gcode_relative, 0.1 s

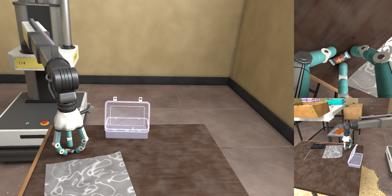R 826 319 15, 0 0 -100, 97 26 0, 31, tips 0 -23 147, 21 12 146, -20 12 146. Camera 1548 472 529, -90 12 -41, 11 99 5

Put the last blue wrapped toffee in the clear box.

G91 G1 X1.2 Y0.6 Z-1.2 A0.1 B-0.1 C0.0 S14.0
M100 (thumb) 0.0 -1.5 -0.4
M100 (index) 1.2 0.9 -0.6
M100 (middle) -1.0 0.5 -0.7
